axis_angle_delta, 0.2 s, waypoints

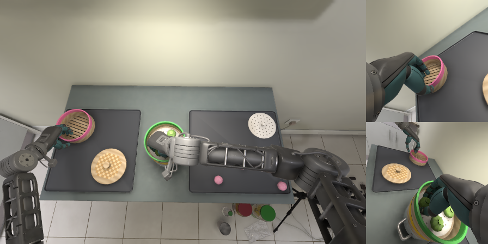R 354 92 152, -9 6 -99, 64 77 -1, 28, tips 15 23 124, 23 66 126, 6 67 125, -10 42 56. L 423 499 86, 15 0 -99, -99 1 -15, 34, tips 15 -22 124, 21 -71 125, 4 -72 125, -13 -72 122. Base. Head 0 69. Camera 216 0 818, 36 0 -93, 0 -100 0

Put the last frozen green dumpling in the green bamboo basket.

right position: 0.0 0.0 0.0; gripper: 1.3; thumb: 0.1 0.6 -0.1; index: 0.0 -0.3 -0.1; middle: 0.0 -0.3 0.0; ring: 0.0 0.1 -0.1
left position: 0.0 0.0 -0.3; gripper: 2.6; thumb: 0.0 -0.4 0.0; index: 0.0 0.5 0.0; middle: 0.0 0.5 0.0; ring: 0.0 0.5 0.0
